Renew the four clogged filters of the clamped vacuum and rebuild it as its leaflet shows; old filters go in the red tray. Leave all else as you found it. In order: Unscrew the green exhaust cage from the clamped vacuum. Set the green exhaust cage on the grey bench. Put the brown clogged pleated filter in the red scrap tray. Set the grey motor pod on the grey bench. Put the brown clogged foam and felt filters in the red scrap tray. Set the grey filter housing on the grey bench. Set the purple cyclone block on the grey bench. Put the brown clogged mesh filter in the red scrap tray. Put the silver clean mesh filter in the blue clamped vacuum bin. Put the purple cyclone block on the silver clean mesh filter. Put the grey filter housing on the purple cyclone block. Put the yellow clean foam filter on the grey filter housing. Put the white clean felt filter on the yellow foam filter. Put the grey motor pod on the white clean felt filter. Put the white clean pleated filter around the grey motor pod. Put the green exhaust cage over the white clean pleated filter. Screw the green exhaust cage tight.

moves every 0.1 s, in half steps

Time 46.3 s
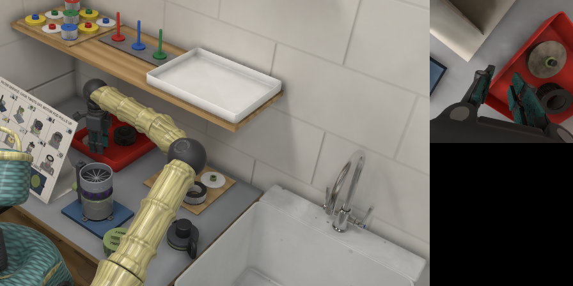C536 R423797634501600502522498598042e501735547

R534492402496500502518e579478449
R528480404e569474448
R522466409498500500515e555470449
R515448419e543466453
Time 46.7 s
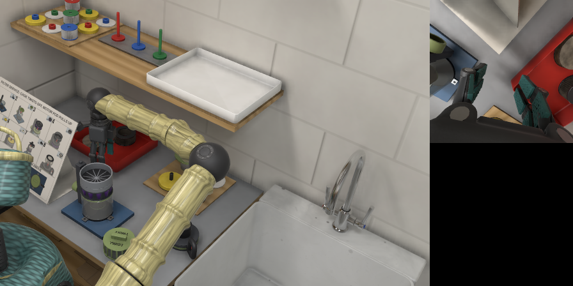C536 R428792616500600502522498597067e517729535

R510430434496500500514e529464460
R511414453e516460463
R509412458498500500514e510460465
R507422456e512464465
